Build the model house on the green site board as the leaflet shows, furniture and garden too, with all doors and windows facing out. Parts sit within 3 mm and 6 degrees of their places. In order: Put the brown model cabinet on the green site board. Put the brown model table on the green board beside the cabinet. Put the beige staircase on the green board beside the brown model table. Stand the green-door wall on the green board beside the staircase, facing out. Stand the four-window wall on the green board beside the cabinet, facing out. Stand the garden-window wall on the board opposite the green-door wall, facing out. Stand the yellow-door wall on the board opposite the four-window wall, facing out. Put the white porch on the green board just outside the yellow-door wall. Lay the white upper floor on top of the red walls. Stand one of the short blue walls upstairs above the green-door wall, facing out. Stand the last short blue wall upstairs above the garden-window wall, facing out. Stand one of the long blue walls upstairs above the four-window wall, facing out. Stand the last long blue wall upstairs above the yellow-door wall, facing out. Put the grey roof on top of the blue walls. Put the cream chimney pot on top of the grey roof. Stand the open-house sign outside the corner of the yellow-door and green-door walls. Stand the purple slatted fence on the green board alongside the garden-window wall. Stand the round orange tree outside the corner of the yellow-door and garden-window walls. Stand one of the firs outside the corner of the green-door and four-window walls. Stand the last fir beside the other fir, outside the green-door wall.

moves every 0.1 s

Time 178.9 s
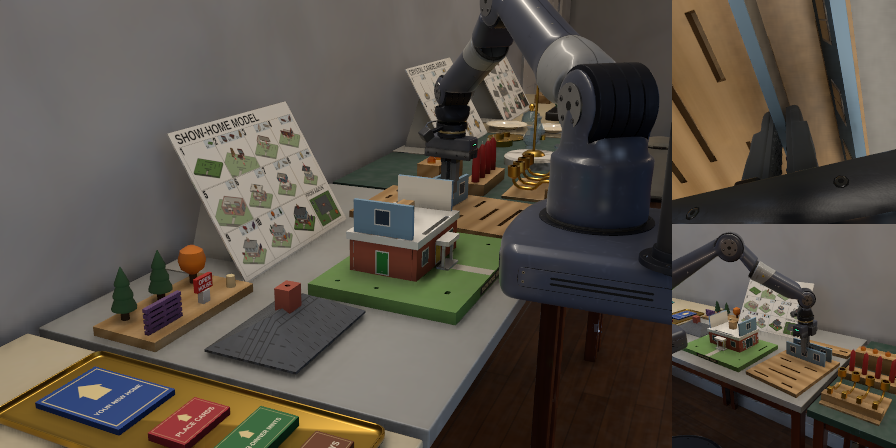C518 R564614664499600500416499555007e579508596

R500493499
R499486498
R497475494500497500500
R493467488500493500500
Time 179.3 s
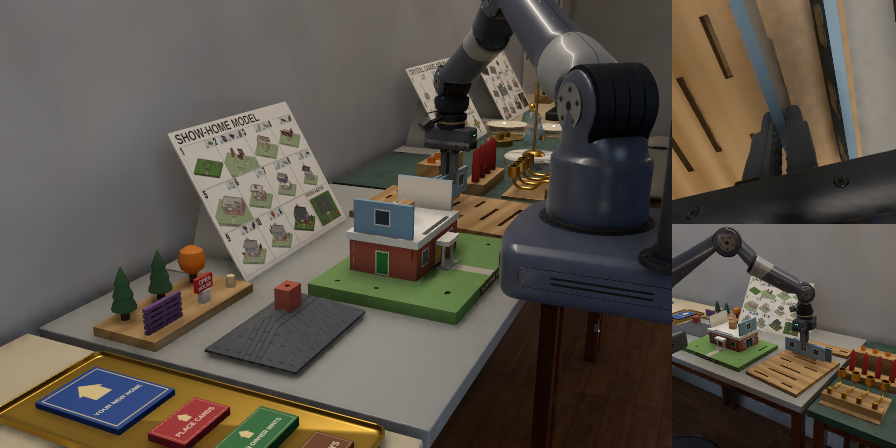C518 R563607663499600501415499552007e579503594

R487464479500485500500
R482468471500477499500
R482474470500472499500
R482479472500468500500
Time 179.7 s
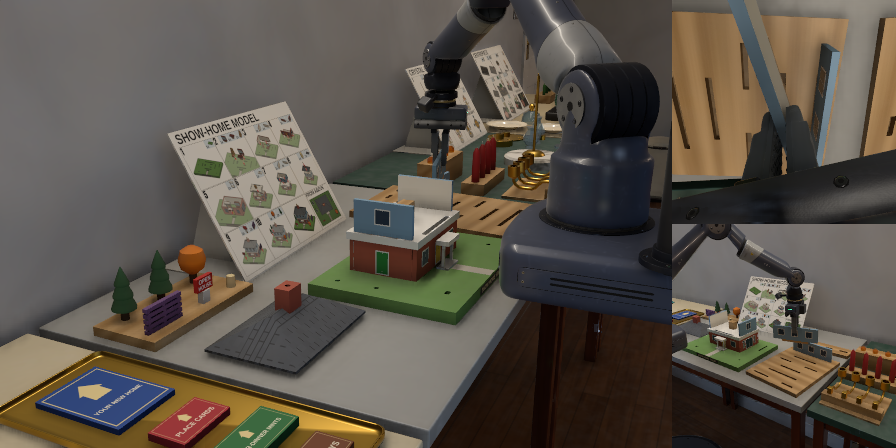C518 R556594651500600501402500518007e576489585

R483483473499467500500
R483484473499467500500
R483485473499467500500
R483485473500467500500
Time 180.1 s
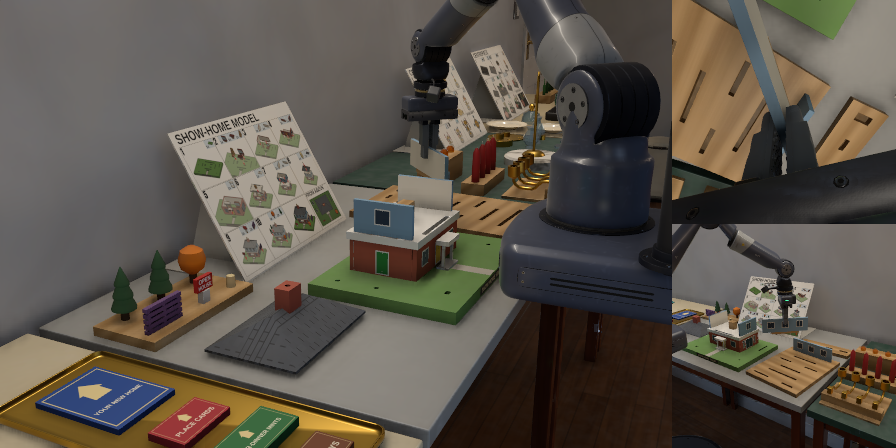C518 R549589641499600500403500474007e573481577

R483485473500467500500
R483485473500467500500
R484486473499467499500
R484485473499467499500
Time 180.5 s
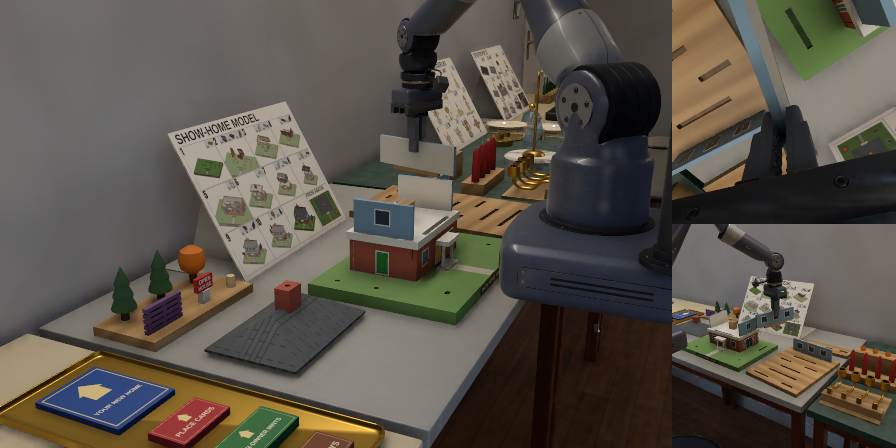C518 R541582630500600500428500431007e570474568

R483485474500467500500
R483485473500467500500
R483486473499467500500
R483485473499467500500
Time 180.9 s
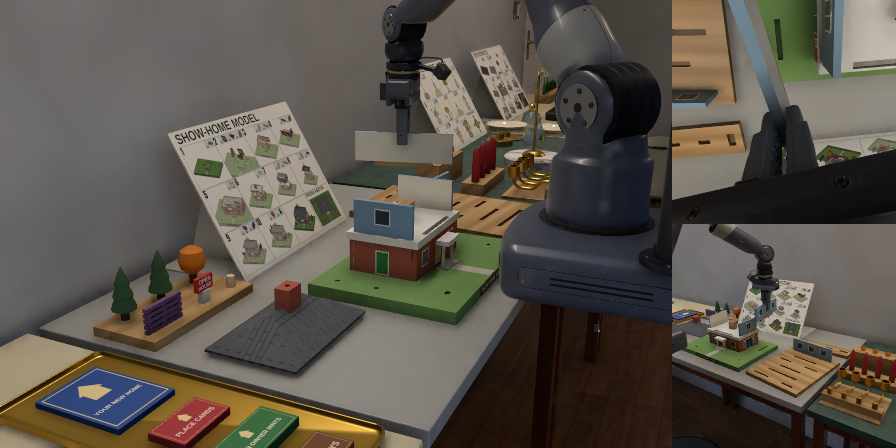C518 R533576618500600500471500404007e569469559

R484485474500467500500
R483485474500466500500
R483486474499467500500
R483485473499467500500
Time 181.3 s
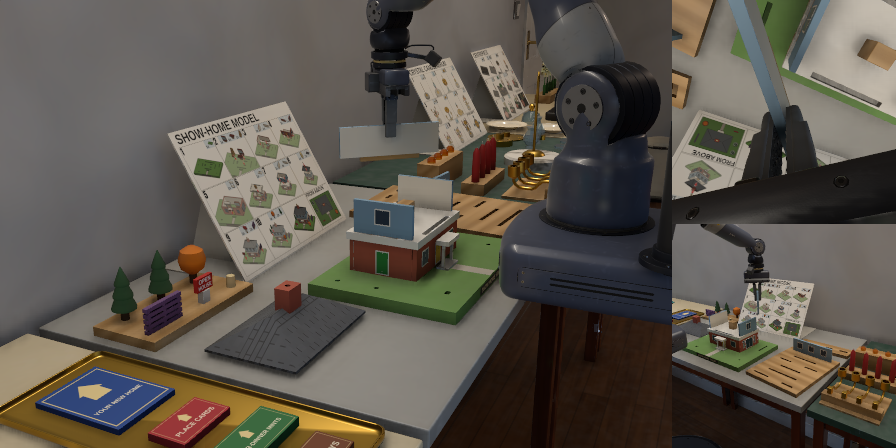C518 R525570607500600500521500402007e568464551

R483487472500467500500
R483489472500467501500
R483493471499468501500
R484500469499469500500
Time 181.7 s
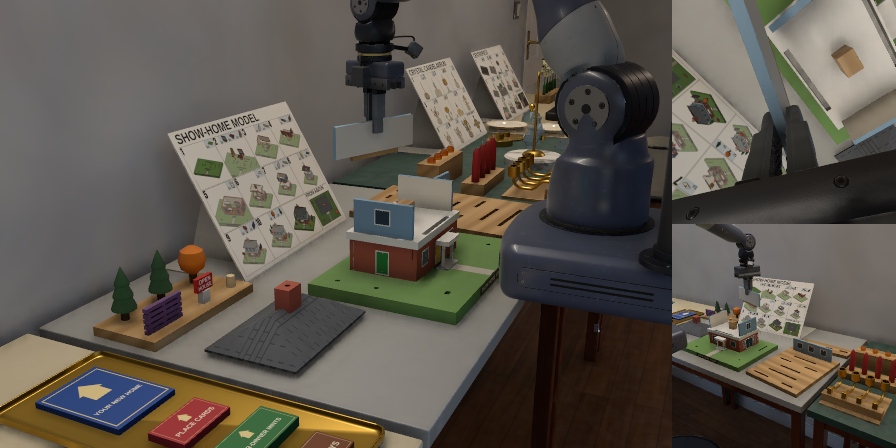C518 R517566593500600499570500429007e567462544

R489514472500473500500
R496529479500479500500
R503543487500486500500
R507549492500492500500
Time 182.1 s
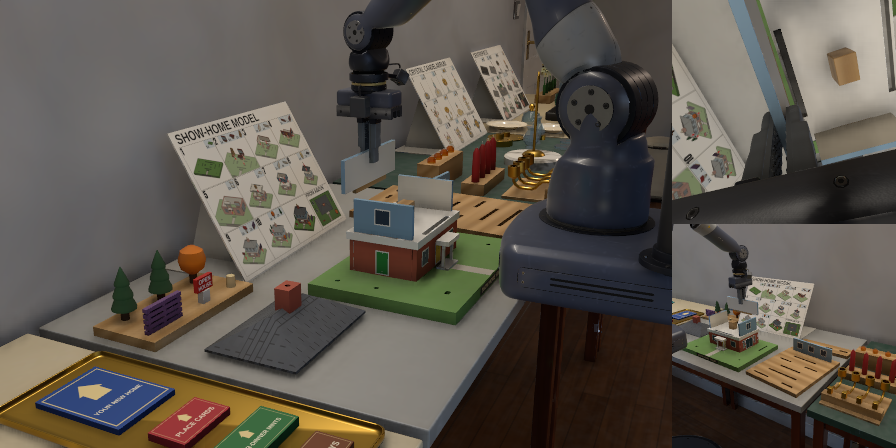C518 R515581585501600500587499451007e562463544

R507539496500497501500
R505524498
R503511499
hold
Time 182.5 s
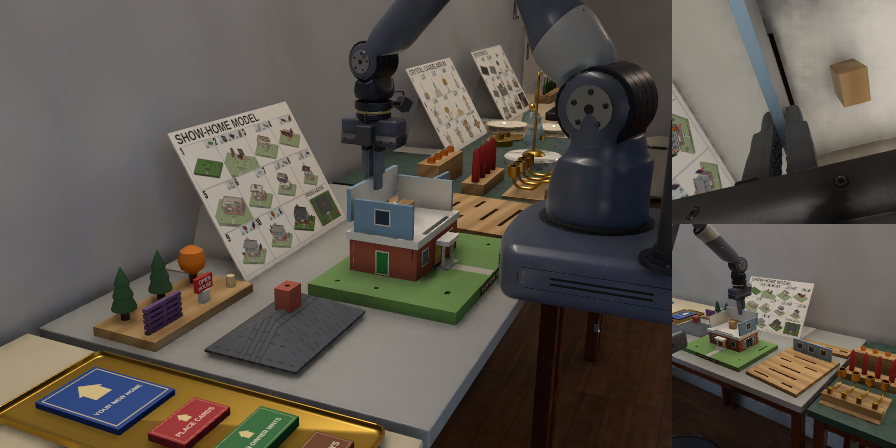C518 R517590584500600500588500452007e558467548

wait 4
R501500500
hold
hold
R501499500
hold
R501500500
R502503499
R503504499
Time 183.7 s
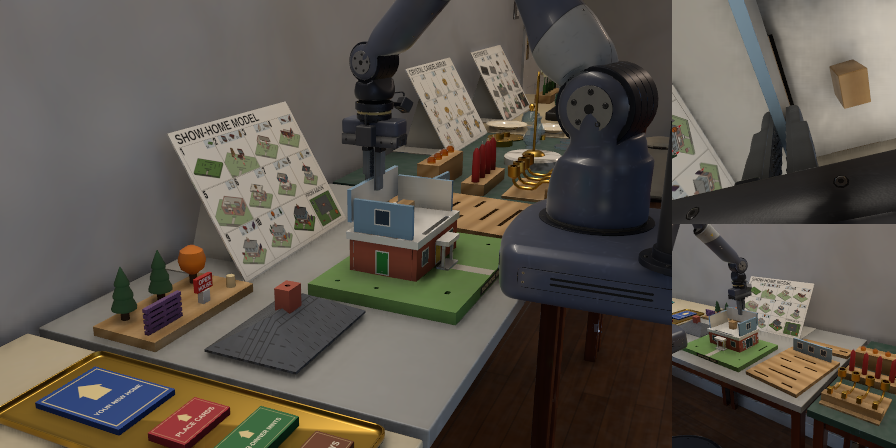C518 R517591584500600500588500452007e557468548

R502504499
R501504499
R501504500
R501504500
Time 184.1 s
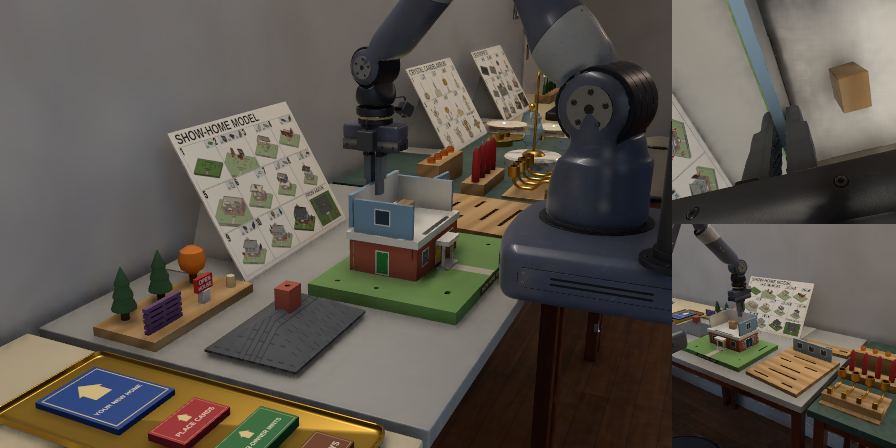C518 R517593584500600500588500452007e557468549

R501504500
R501504500
hold
hold
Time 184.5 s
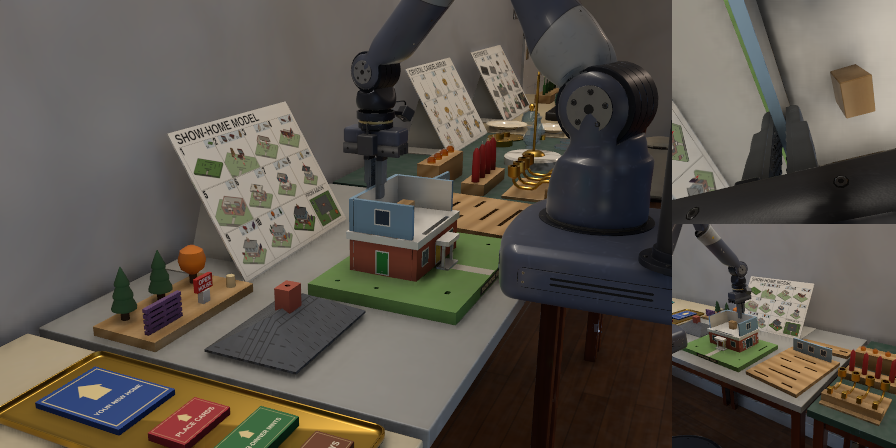C518 R517595584500600500588500452007e556469550

R500500500500500500514
R500500500500500500512
hold
hold
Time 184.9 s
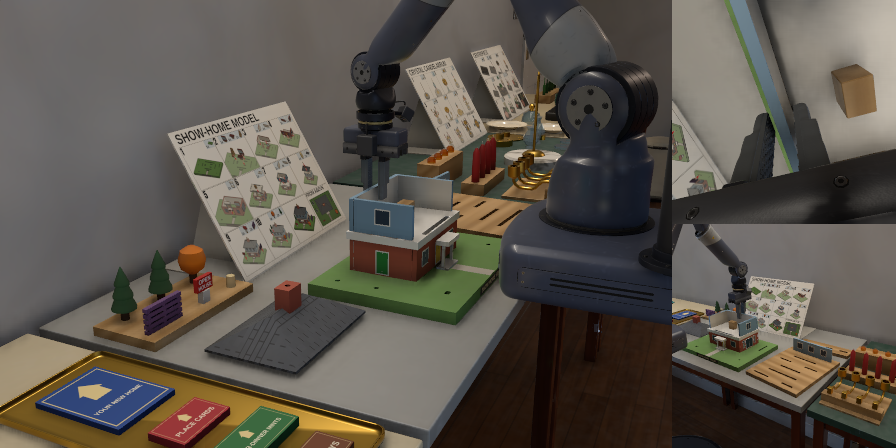C518 R517595584500600499588500452019e556469550

R501499499
R501492500
R501483501
R503475506
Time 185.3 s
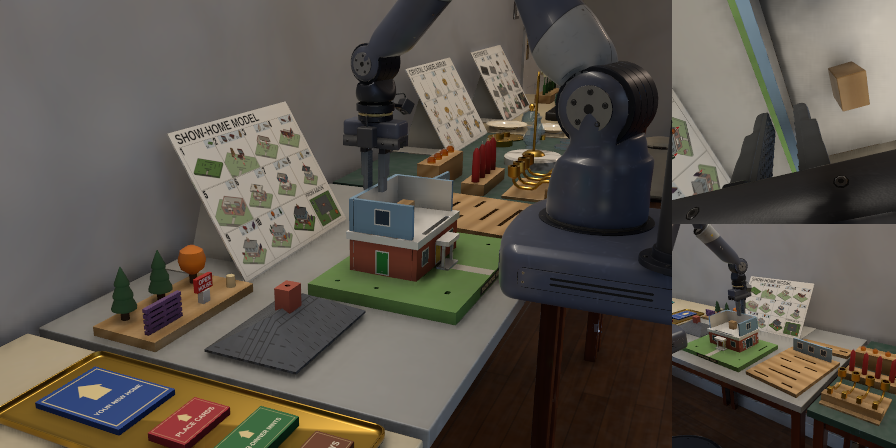C518 R517591584500600500588500452019e557468548

R506474513
R513480530
R519489547500501500505
R523497555
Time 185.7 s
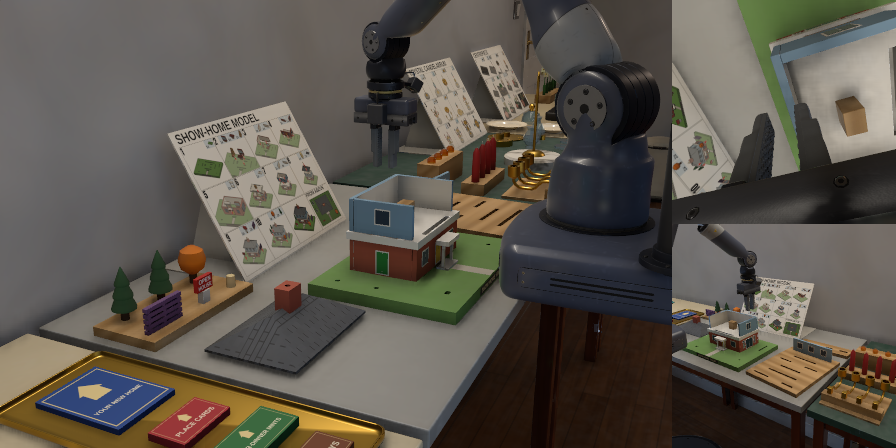C518 R524583600500600499587500451024e563466551

R524502558500501500503
R525505559500502500500
R525506559500502500500
R524505559501502500500
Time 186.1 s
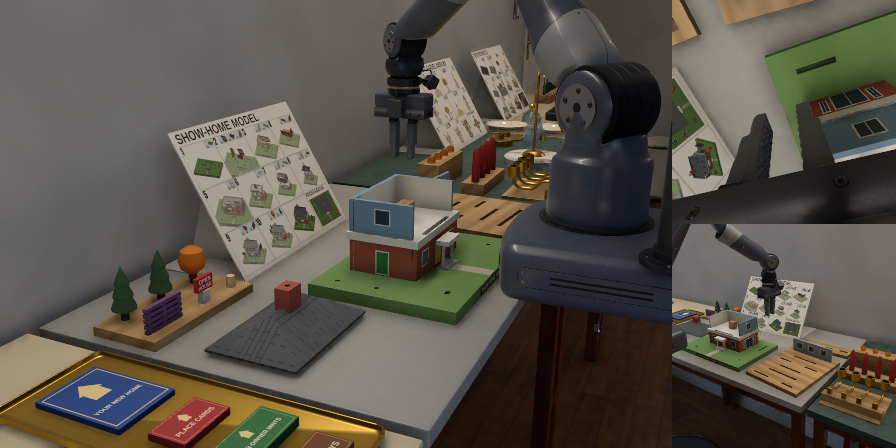C518 R535585625499600499586500449023e567474566

R524505560501502500500
R525506560501502499500
R525507559501502499500
R523511557501502500500
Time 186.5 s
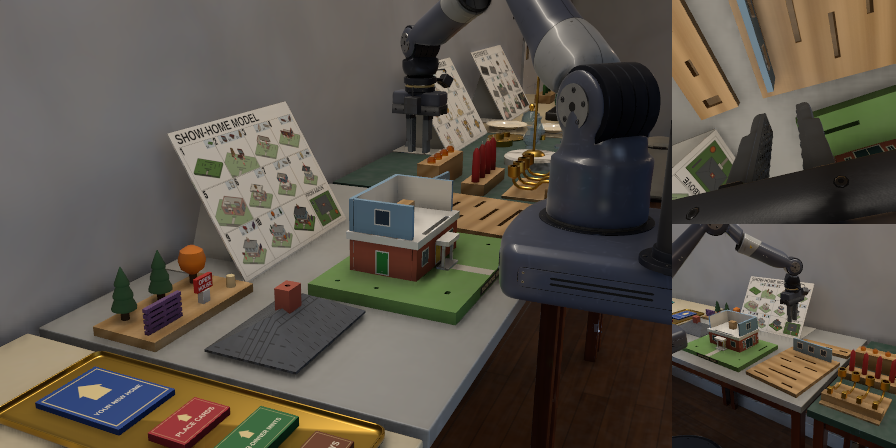C518 R546587652500600499585500447023e571486581

R522516555
R519527546501501500500
R515537535501501500500
R508535520
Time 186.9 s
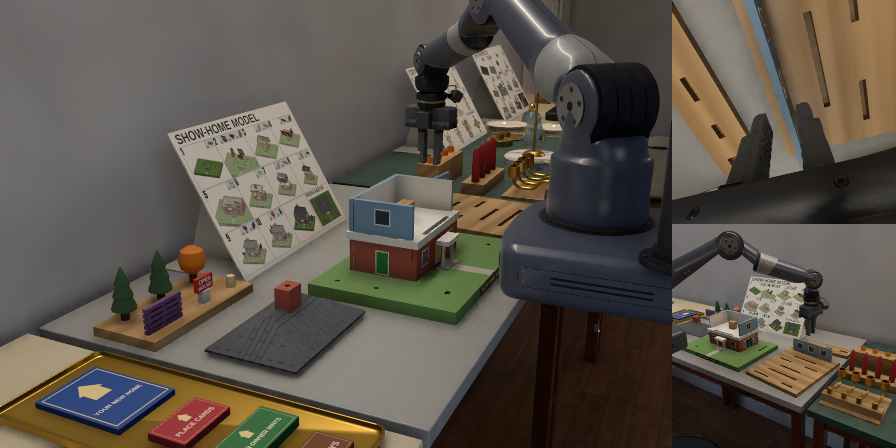C518 R554600670500600499584500445023e574506594

R502525507
R500512500
hold
hold
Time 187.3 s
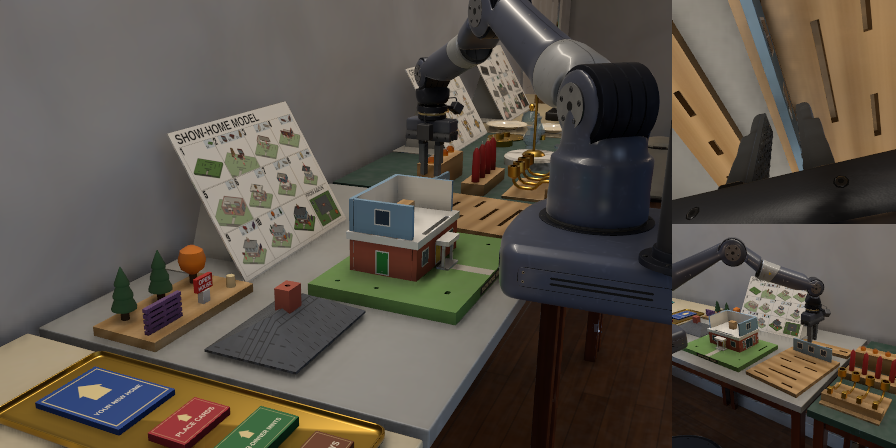C518 R554605671500600500584500445023e574512597

R499499499
R499500499
R500505499
R500510499
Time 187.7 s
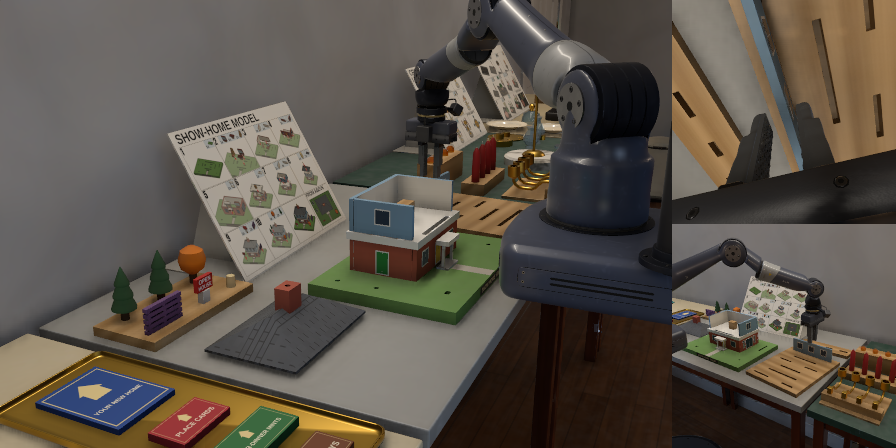C518 R554607671500600500584500445023e574513597

R500515499
R500517499500500500492
R500513499
R500508499
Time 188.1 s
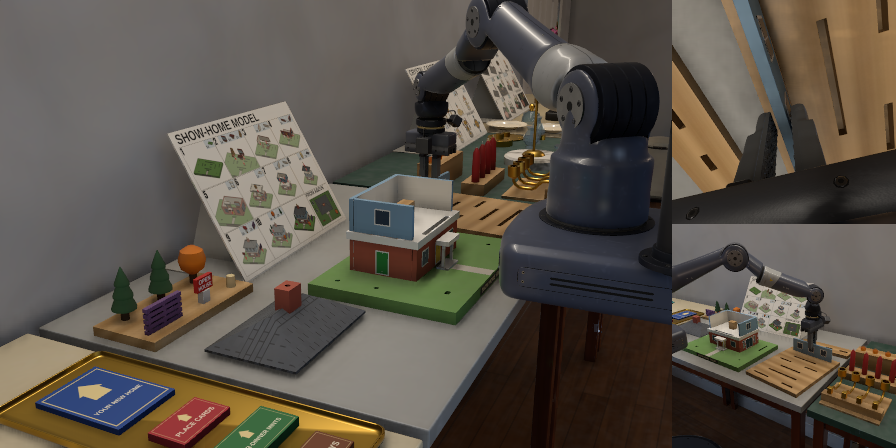C518 R554613671500600500584500445015e574517598

R501504499
R501501499
hold
R500499499500500500485
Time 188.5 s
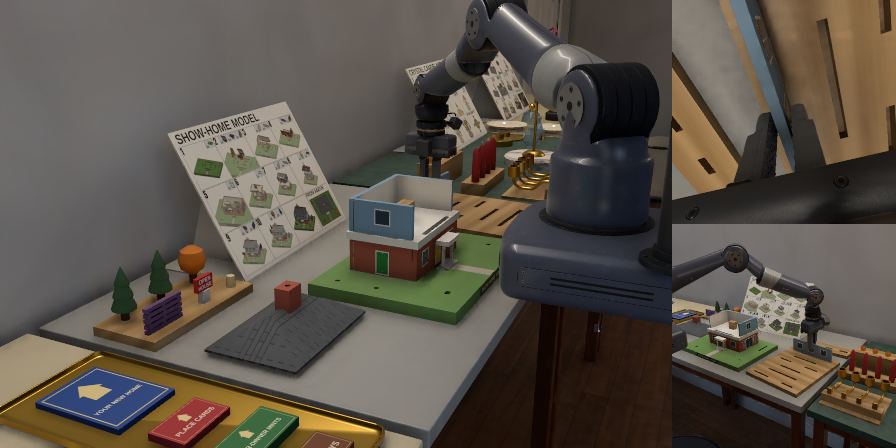C518 R554614671500600500584500445014e574518598

hold
hold
hold
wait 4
R500499498
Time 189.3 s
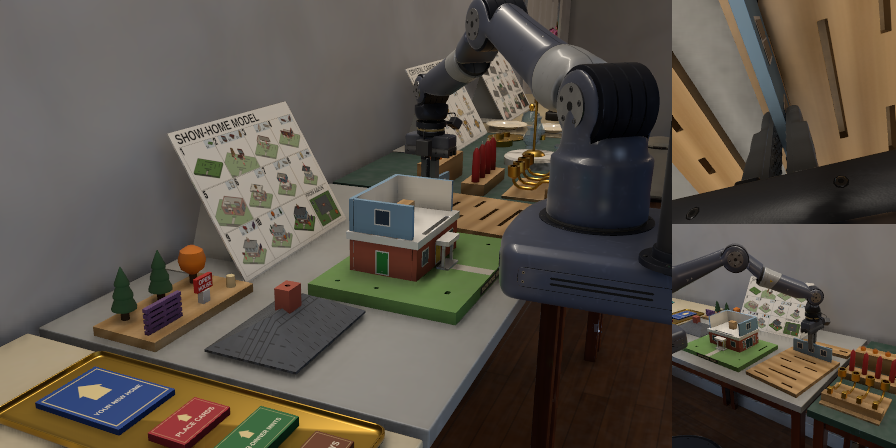C518 R554614671500600499584500445007e574518598

hold
hold
R500494498
R500488498
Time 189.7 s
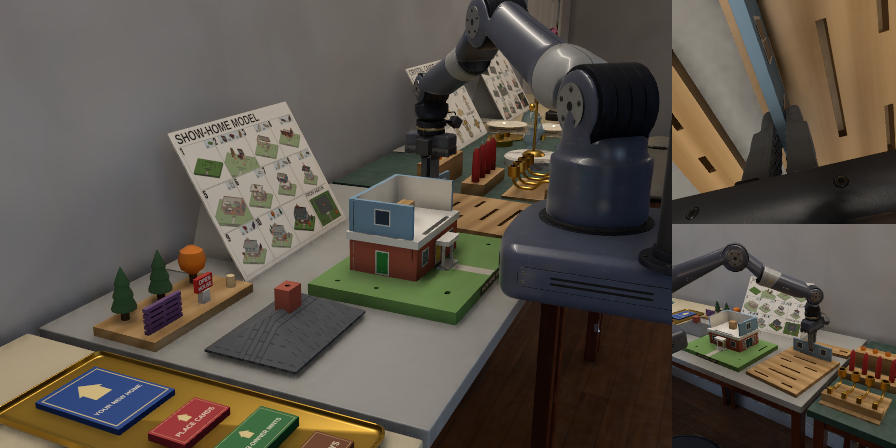C518 R554613671500600500584500445007e574517598

R500477499
R500467499
R501453500
R501444499
